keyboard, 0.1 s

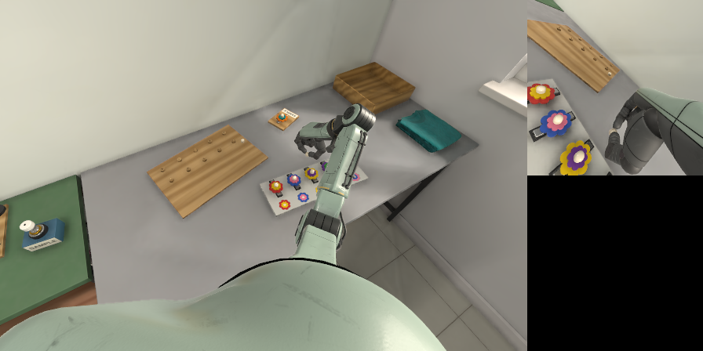R 166 676 593, 0 100 0, -72 0 69, 1, tips 22 40 129, 25 68 131, 8 54 76, -14 51 67. Base. Head 24 54. Camera 741, 0 81 59, 100 0 0

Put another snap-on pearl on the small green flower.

> d18 f1 s6 x1
